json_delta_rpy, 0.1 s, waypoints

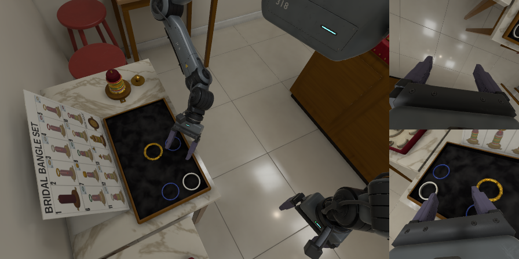R 434 -87 78, 72 24 -65, 31 -95 0, 77. L 376 326 228, 3 -3 -100, -12 -99 3, 94. Base. Camera 643 169 829, -37 -33 -87, -73 68 5

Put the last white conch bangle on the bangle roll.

{"right": {"position": {"x": 7.8, "y": 51.1, "z": -8.0}, "rotation": {"roll": 0.2, "pitch": 0.1, "yaw": 0.6}}, "left": {"position": {"x": -0.4, "y": -0.2, "z": 0.8}}, "base": {"forward": 0.1, "left": -0.4, "turn_left": 0.1}}
